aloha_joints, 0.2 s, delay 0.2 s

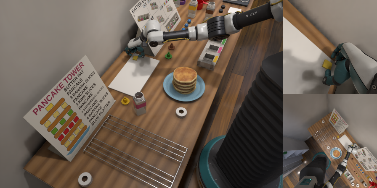R joints 25 41 49 24 -47 21, 469 -659 886, 0 0 -100, 75 -66 0, 24, tips 16 20 106, 17 74 107, 6 44 74, -10 41 66, -21 39 60. Torso joints 455. Base. Camera 802 280 1760, -22 -59 -77, -91 40 -4
[0.440, 0.713, 0.852, 0.423, -0.820, 0.366, 0.25, 0.016, 0.020, 0.106, 0.017, 0.074, 0.107, 0.006, 0.044, 0.074, -0.010, 0.041, 0.066, -0.021, 0.039, 0.060, 0.455, 0.000, 0.000, 0.000]

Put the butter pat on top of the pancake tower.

[0.455, 0.706, 0.823, 0.416, -0.803, 0.355, 0.24, 0.016, 0.020, 0.106, 0.016, 0.073, 0.108, 0.006, 0.043, 0.074, -0.010, 0.041, 0.066, -0.021, 0.039, 0.060, 0.455, 0.000, 0.000, 0.000]
